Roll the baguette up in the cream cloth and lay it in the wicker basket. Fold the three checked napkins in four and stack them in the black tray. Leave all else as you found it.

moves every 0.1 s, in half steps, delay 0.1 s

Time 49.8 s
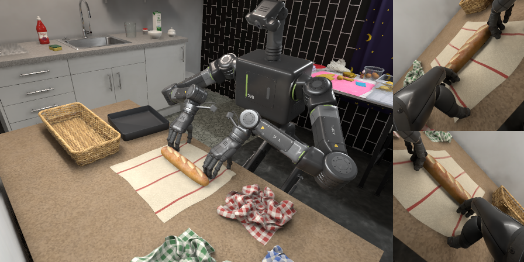C530 R490648476499600499440498420067t514503624i521583625m504589625r488585621l473582611e472625564 L525648437499600499590501545075t515501624i521414625m504408625r488410622l472413609e610620404

R499504497t501508500i500495500m500495500r500495500l499504498 L498506499i500505500m500505500r500505500l500505500
Ri500495500m500495500r500495500l499508498 L498506499i500505500m500505500r500505500l500505500
R498506499t501508501i500495500m500495500r500495500 L498506499i501505500m500505500r500505500l500505500
R498506499t501508501i500495500m500495500r500495500 L498506499m500505500r500505500l500505500
R498506499i500495500m500495500r500495500 L498506499i500505500m500505500r500505500l500505500
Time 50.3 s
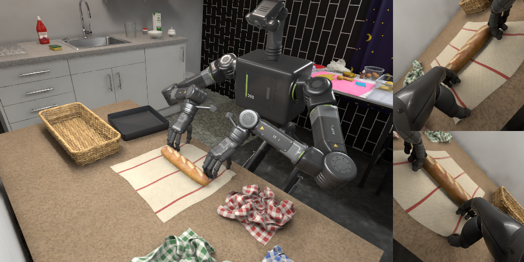C530 R490648475499600498440498420060t515506624i521578625m504584625r488577621l472588610e472625564 L524648436499600499590502545070t515502624i521420625m504413625r488418622l472421609e610620404

R497506496t500507500i500495500m500495500r500495500 L498506499m500505500r500505500l500505500
Rt500506500i500495500m500495500r500495500 L498506499i500505500m500505500r500505500l500505500
R496504498i500495500m500495500r500495500 L498508499i500505500m500505500r500505500l500505500
R498504499t501506500i500494500m500495500r500495500 L498506499i500505500m500505500r500505500l500505500
R498506499t500506500m500495500r500495500 L498506499i500505500m500505500r500505500l500505500
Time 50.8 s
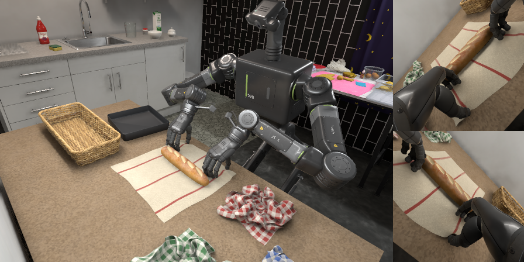C530 R489647475499600499440498420053t515507624i521574626m504576625r488569621l472590609e472625563 L523648436498600499590502545065t515501624i521423625m504418625r488426622l472429609e610620404

R498506499t500507500i500494500m500495500r500495500 L498506499i500505500m500505500r500505500l500505500
R498506499i500493499m500495500r500495500 Li500505500m500505500r500506500l500505500
R498506499t500507500i500493499m500495500r500495500 L498506499i500505500m500505500r500506500l500505500
R498506499t500507500i500497499m500495500r500495500 Li500506500m500505501r500506500l500505500
Rm500495500r500495500 L497508501m500505500r500506500l500505500
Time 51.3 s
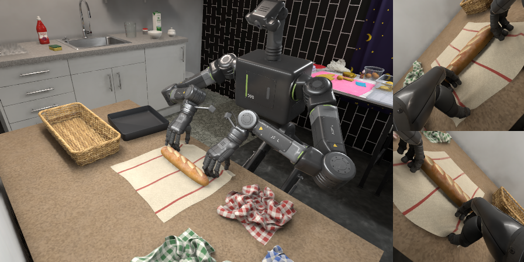C530 R489647474499600498440498420044t515510624i521570626m504568625r488561621l472590609e472625563 L523647435498600499589502545059t515501624i521426626m504426625r488435622l472438609e609620404

R499506497m500495500r500495500 Li500507500m500505500r500506500l500505500
Ri499500500m500495500r500495500 L500506500i500507500m500506500r500506500l500505500
R499504497m500495500r500495500 L500506500i500502500m500505500r500506500l501506500
R498506499t501508500m500495500r500495500 L500508500i500502499m500505500r500506500l501506500
R498506499t501508500m500494500r500495500 L500508500m500506500r500506500l500505500
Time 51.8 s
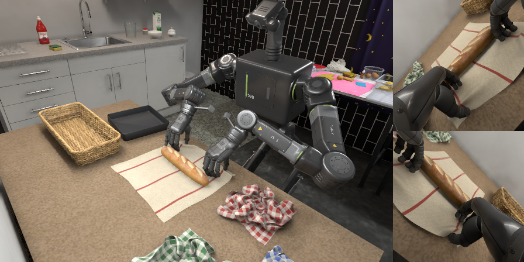C530 R488647473499600499440498420039t514511624i521569625m504562626r488553622l472590609e472625562 L522647435498600499589502545052t515500624i521431626m504434626r488445622l472446609e609620404

Rt501508500m500494500r500495500 L500506500m500506500r500506499
R500506500t500508500m500500499r500497500 L500506500t500495501i500502500m500501500r500496500l499497500
Rt500508500 L502508501t501486501i500506499m500502499r500490500l500488500
Rt500508500 Lt501478500i500510498m500504498
Rt500508499 L502506501t501473499i500512497m500506498l501493500
